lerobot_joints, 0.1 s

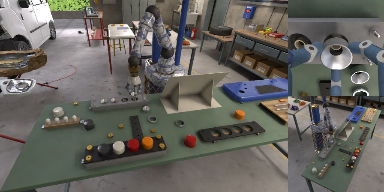R joints 63 26 13 121 -11 34 -102, 301 -307 83, 0 -1 -100, 49 87 -1, 44, tips 0 -29 146, 26 15 146, -26 15 146. Torso joints 585. Base. Camera 1221 -431 700, -81 17 -57, 20 98 1
{"j1.pos": 63.2, "j2.pos": 26.2, "j3.pos": 13.5, "j4.pos": 120.6, "j5.pos": -11.4, "j6.pos": 34.0, "j7.pos": -102.0, "grip.pos": 31, "thumb_x.pos": 0.0, "thumb_y.pos": -29.5, "thumb_z.pos": 146.0, "index_x.pos": 26.2, "index_y.pos": 14.9, "index_z.pos": 146.0, "middle_x.pos": -26.4, "middle_y.pos": 15.4, "middle_z.pos": 146.0, "t1.pos": 584.8, "forward.pos": 0.0, "left.pos": 0.0, "turn_left.pos": 0.0}

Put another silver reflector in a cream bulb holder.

{"j1.pos": 62.3, "j2.pos": 28.4, "j3.pos": 12.7, "j4.pos": 120.6, "j5.pos": -12.3, "j6.pos": 31.8, "j7.pos": -101.1, "grip.pos": 21, "thumb_x.pos": 0.0, "thumb_y.pos": -19.4, "thumb_z.pos": 142.5, "index_x.pos": 14.2, "index_y.pos": 6.9, "index_z.pos": 142.0, "middle_x.pos": -12.4, "middle_y.pos": 9.4, "middle_z.pos": 141.0, "t1.pos": 584.9, "forward.pos": 0.0, "left.pos": -0.2, "turn_left.pos": 0.0}
